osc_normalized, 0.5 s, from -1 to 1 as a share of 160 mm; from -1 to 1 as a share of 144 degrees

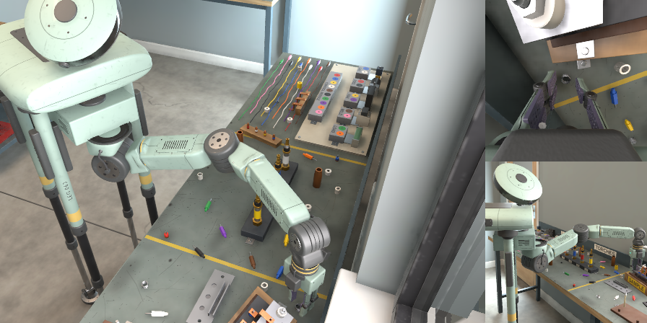R 874 128 886, 0 0 -100, -100 -1 0, 34. Base. Camera 1235 -385 1854, -57 51 -64, 66 75 0

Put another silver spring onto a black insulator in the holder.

[0.002, 0.000, -0.084, 0.000, 0.000, 0.000, 0.80, 0.000, 0.000, 0.000]
